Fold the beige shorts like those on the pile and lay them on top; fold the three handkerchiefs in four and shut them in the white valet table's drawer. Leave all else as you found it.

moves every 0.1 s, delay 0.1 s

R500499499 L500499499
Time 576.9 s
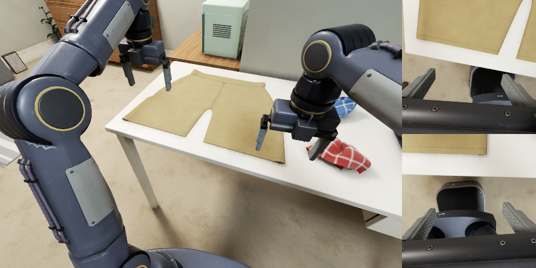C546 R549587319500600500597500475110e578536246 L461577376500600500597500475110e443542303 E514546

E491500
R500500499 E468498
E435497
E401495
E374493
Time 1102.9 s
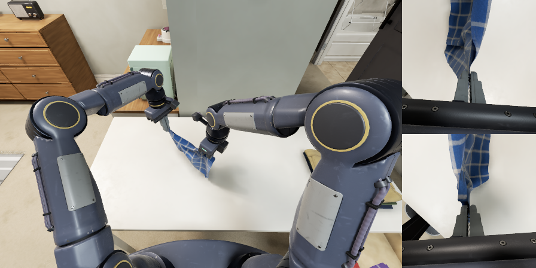C548 R509644351489599510560498580002e549540290 L464644385511599493441501419003e423569319 E500549

R513480524502488499500 L499480506501489499500
R512481524502488499500 L500479506502489499500
R512481524502489499500 L500479505502489499500
R511481525502489499500 L500479505502489500500
R511482525502489499500 L500480505502489500500
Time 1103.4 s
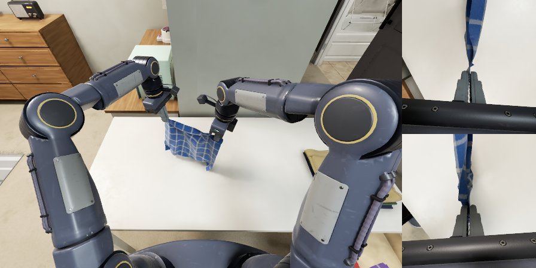C548 R515633364489599510541495591002e553542294 L463634388514599499458505409003e424566317 E500549

R511483526502489499500 L500480505502489499500
R510482526502489499500 L500481505502489499500
R510483526503490499500 L500482505502489499500
R509483526503490500500 L501483505503489499500
R509483527503489500500 L502483506503489500500
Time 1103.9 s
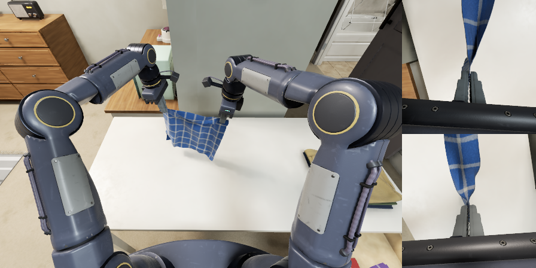C548 R520625376488599511524492597002e555546300 L463625391515599504475508403003e426563315 E500549

R509483527503489500500 L503483506503489500500
R508484527503490499500 L504484506503489500500
R507486525503491499500 L504485505503490500500
R504491516503494500500 L502491503502494500500
L501497500
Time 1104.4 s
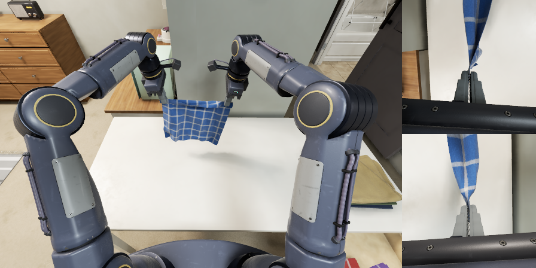C548 R525616392487598513503487599002e554553309 L465615395514598513497514401003e429560314 E500549

hold
hold
L500499499
hold
hold
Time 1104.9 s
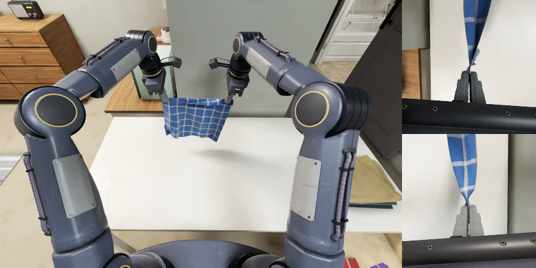C548 R526615394486598515502485599002e555554309 L465615395514598514498514401003e429560313 E500549

hold
hold
hold
R500499499500499500500
hold
